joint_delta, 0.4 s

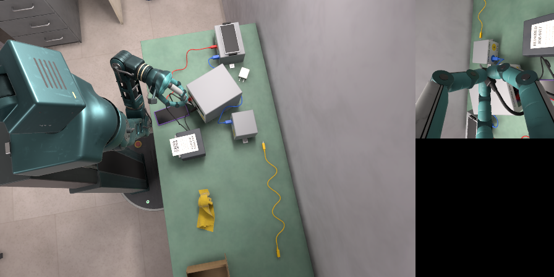R joints -80 10 137 -115 -105 -151, 298 122 312, 60 -48 -64, -50 40 -77, 3, tips 0 -5 147, 10 6 151, -11 6 150. Torso joints 698. Base. Camera 314 -218 1253, 4 19 -98, 98 -21 0

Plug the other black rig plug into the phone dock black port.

R498501499498499500521t500504498i459484459m540485463 B516501605
